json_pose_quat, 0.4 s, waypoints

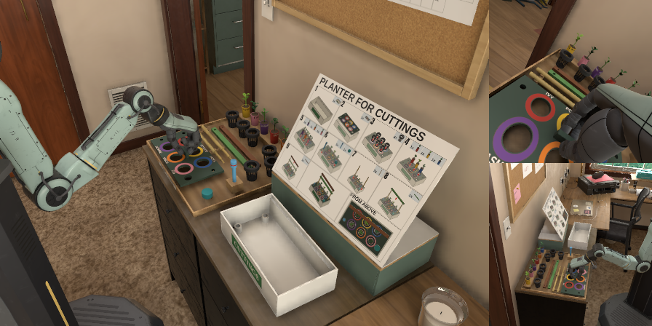R 459 -309 806, 0 0 -100, 57 -82 0, 7, tips 20 43 149, 31 70 150, 8 70 150, -14 49 80. Base. Camera -651 -656 1604, 79 10 -60, 11 -99 -2
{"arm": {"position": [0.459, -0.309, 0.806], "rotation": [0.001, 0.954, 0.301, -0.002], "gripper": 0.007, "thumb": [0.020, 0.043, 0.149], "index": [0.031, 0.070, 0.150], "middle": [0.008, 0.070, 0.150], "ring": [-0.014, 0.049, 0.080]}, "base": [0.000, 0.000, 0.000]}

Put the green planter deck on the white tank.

{"arm": {"position": [0.450, -0.311, 0.824], "rotation": [0.003, 0.955, 0.297, -0.009], "gripper": 0.000, "thumb": [0.022, 0.061, 0.142], "index": [0.029, 0.059, 0.146], "middle": [0.007, 0.059, 0.146], "ring": [-0.014, 0.049, 0.074]}}
